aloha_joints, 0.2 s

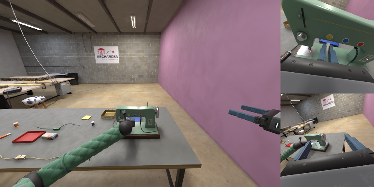R joints 2 45 44 144 -101 65 8, 522 -441 1209, 90 43 -7, 43 -90 -4, 110. L joints 48 34 -55 119 -1 -80 -118, 831 92 955, 94 2 -34, 2 -100 0, 9. Torso joints 603. Base. Camera 153 -3 1407, 95 0 -31, 0 -100 0
[0.840, 0.587, -0.960, 2.079, -0.026, -1.404, -2.057, 0.08, 0.029, 0.793, 0.766, 2.518, -1.765, 1.131, 0.141, 1.00, 0.603, 0.000, 0.000, 0.000]

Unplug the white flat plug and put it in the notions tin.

[0.832, 0.594, -0.963, 2.109, -0.030, -1.426, -2.052, 0.00, 0.029, 0.793, 0.764, 2.517, -1.765, 1.130, 0.141, 1.00, 0.603, 0.000, 0.000, 0.000]
